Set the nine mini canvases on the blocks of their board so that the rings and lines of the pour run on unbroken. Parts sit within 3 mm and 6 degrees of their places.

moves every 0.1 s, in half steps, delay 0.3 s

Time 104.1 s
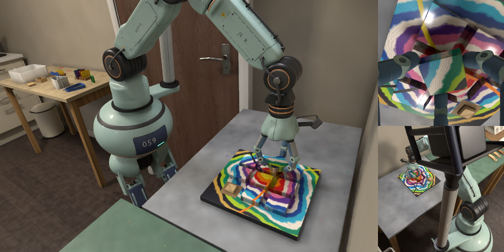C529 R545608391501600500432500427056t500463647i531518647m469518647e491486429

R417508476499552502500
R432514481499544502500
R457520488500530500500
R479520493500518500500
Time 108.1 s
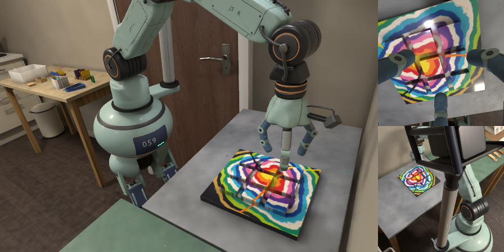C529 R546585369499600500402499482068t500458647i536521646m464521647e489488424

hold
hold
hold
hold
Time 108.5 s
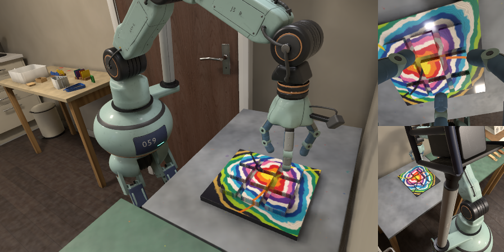C529 R546585369499600500402499482068t500458647i536521646m464521647e489488424

hold
hold
hold
hold
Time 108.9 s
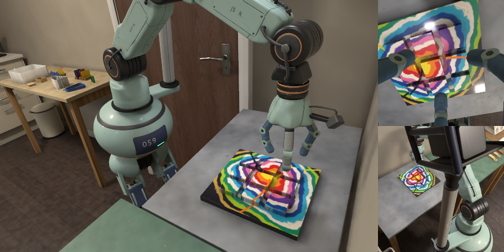C529 R546585369499600500402499482068t500458647i536521646m464521647e488488424

hold
hold
hold
hold
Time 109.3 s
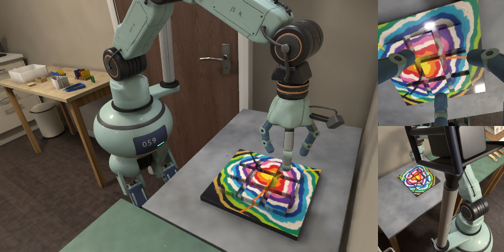C529 R546585369499600500402499482068t500458647i536521646m464521647e488488424

done
